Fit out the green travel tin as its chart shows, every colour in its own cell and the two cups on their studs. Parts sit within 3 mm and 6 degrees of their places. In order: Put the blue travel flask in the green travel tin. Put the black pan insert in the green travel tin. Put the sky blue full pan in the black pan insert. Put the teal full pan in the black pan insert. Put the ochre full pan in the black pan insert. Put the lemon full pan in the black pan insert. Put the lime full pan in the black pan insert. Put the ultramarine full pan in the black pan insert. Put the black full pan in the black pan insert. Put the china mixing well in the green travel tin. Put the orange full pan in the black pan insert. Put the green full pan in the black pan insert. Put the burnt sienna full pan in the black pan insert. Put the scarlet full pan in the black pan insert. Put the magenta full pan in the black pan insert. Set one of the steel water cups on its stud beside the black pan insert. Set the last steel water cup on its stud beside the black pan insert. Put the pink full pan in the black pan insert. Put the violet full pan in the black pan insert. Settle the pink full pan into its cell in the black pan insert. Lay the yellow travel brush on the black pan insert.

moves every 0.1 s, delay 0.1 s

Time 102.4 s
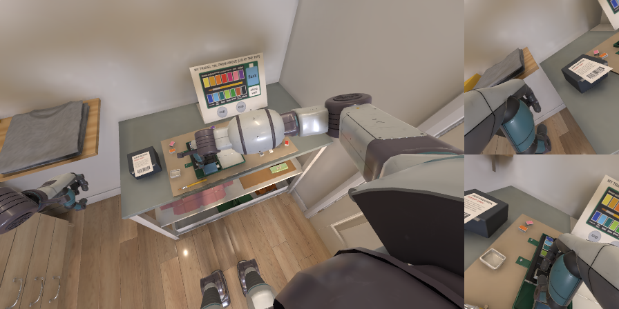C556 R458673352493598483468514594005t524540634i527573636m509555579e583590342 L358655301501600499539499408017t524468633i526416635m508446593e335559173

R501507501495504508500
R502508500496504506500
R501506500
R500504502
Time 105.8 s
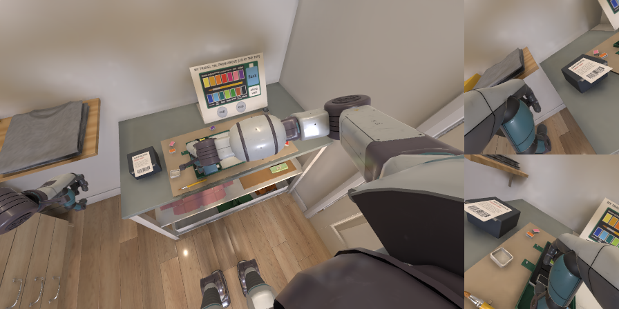C556 R453672350491600497450498587030t524523635i524593637m509554592e583591341 L358655301501600499539499408017t524468633i526416635m508446593e335559174

R476498488502464501500e491474515
R475498488502462501500e483468518
R474499488502462500500e473461521
R474500488502462500500
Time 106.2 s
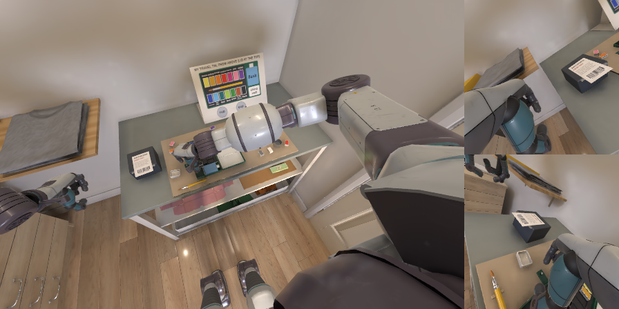C556 R443671345493600498413495550030t524523635i524593637m509554592e578580348 L358655301501600499539499408017t524468633i526416635m508446593e335559173

R475501488501462499500
R478501490501467499500e443441520
R482500494501475499500e444445514
R487503494500481499500e442446508
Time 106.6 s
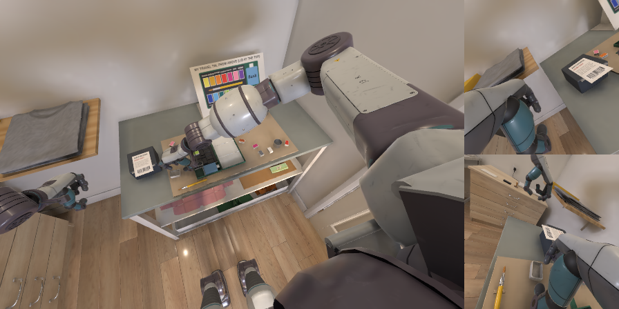C557 R434671340496600499400496502030t524523635i524593637m509554592e560560356 L358655301501600499539499408017t524468633i526416635m508446593e335559173

R490503495500483499500
R491504497501486499500
R493507499501490499500
R496508499501494499500
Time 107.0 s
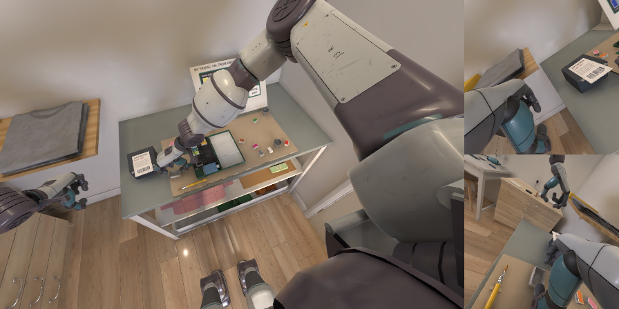C556 R429673338496600499402496480030t524523635i524593637m509554592e534538358 L358655301500600499539499408017t524468633i526416635m508446593e335559173

R499503501501497499500
hold
hold
hold
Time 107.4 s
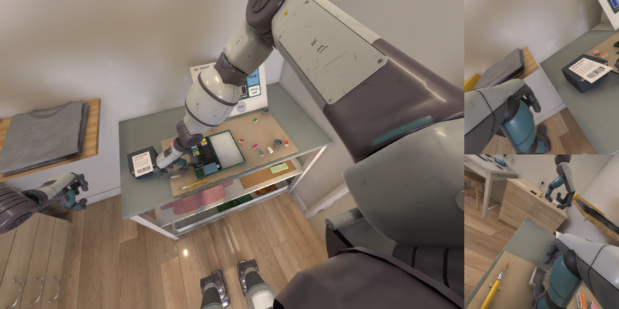C556 R429674338497600500403497476030t524523635i524593637m509554592e522531355 L358655301501600499539499408017t524468633i526416635m508446593e335559173

hold
hold
hold
R500503500
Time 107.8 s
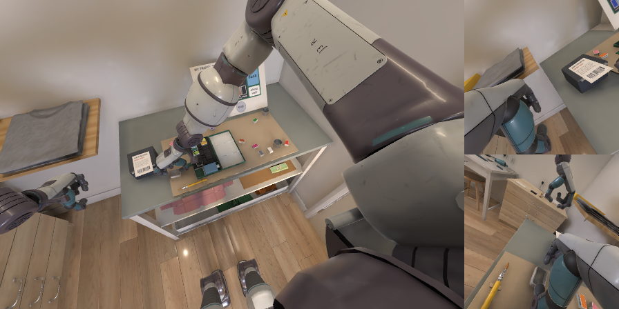C556 R429675338497600500403497476030t524523635i524593637m509554592e522530355 L358655301501600499539499408017t524468633i526416635m508446593e335559173

R500507499500499500500
R499509499
R499507500
R500505500
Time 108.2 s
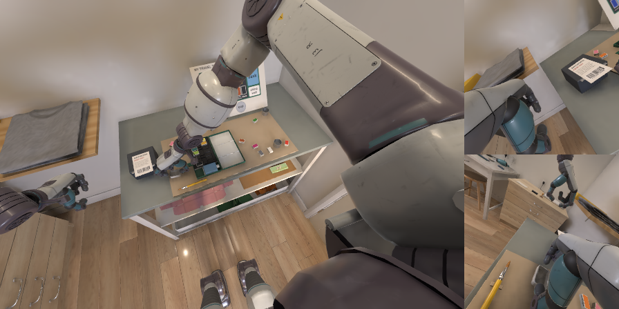C556 R428677338497600500403497475030t524523635i524593637m509554592e520532355 L358655301501600499539499408017t524468633i526416635m508446593e335559173

hold
hold
hold
Rt500502498i500499498
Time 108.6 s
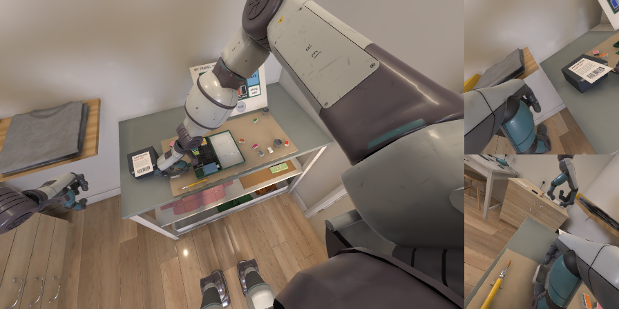C556 R428678338497600500403497475030t524523635i524593637m509554592e520533355 L358655301501600499539499408017t524468633i526416635m508446593e335559173

Rt500505498i501496498
Ri501496499
Ri501495500
Rt500504500i500495500
Rt500501500i500499500
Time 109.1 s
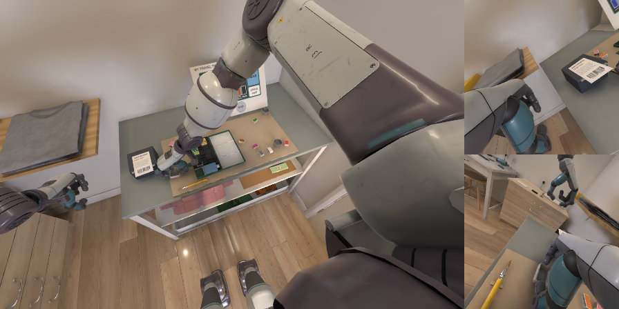C556 R429678338497600500403497475024t524527633i525589635m509554592e520533355 L358655301501600499539499408017t524468633i526416635m508446593e335559173

Rt500503499i500497499m500500498
Rt501506498i501495498m500499496
R500499500i501494498
R500495500t501508498i501493498m500500496
R500491499500501500500m500500496
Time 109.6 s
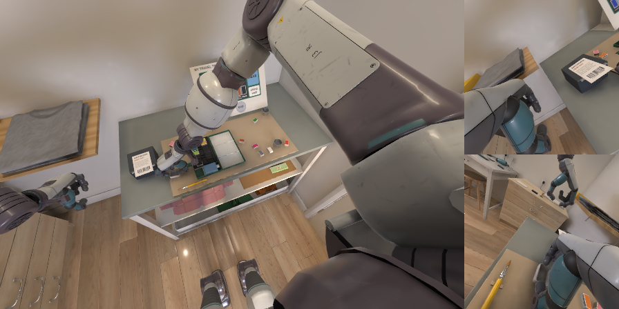C556 R429678338497600500403497475023t524527633i525588635m509553589e520533355 L358655301501600499539499408017t524468633i526416635m508446593e335559173

R502488498500505500500m500500496
R506488498500508500500m500500496e563536511
R510487501500510500500e569546507
R511486503501514501500m500500496e572555500
